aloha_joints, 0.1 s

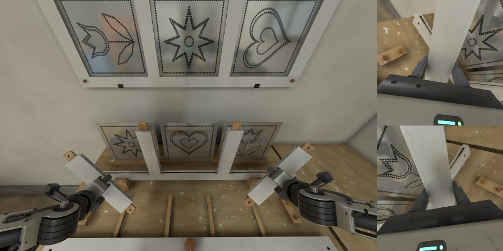R joints 38 78 -84 129 -5 -66 -45, 396 -350 907, 73 -25 -63, -58 -71 -39, 56. L joints 38 77 -90 132 -12 -68 -39, 370 336 895, 74 24 -63, 58 -70 42, 56. Torso joints 484. Base. Head 0 38. Camera 127 0 1370, 79 0 -61, 0 -100 0
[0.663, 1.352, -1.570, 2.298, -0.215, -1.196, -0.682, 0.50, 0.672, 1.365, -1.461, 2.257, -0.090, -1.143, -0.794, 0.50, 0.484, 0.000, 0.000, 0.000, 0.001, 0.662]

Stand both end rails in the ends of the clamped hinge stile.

[0.649, 1.436, -1.576, 2.285, -0.393, -1.129, -0.684, 0.41, 0.650, 1.452, -1.469, 2.253, -0.275, -1.060, -0.778, 0.41, 0.484, 0.000, 0.000, 0.000, -0.001, 0.664]
